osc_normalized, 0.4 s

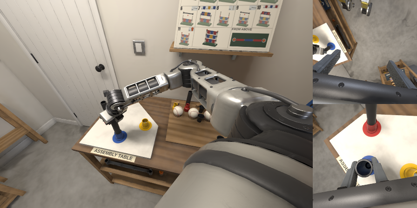R 522 -139 173, 49 9 -87, 17 -99 0, 32. L 292 177 570, 0 0 -100, 0 100 0, 110. Base. Head -43 40. Camera 102 -58 586, 56 -52 -64, -68 -73 0

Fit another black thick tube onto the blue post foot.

[-0.004, -0.004, -0.054, 0.000, 0.000, 0.000, 1.00, 0.000, 0.000, 0.000, 0.000, 0.000, 0.000, -1.00, 0.000, 0.000, 0.000, 0.000, 0.000]
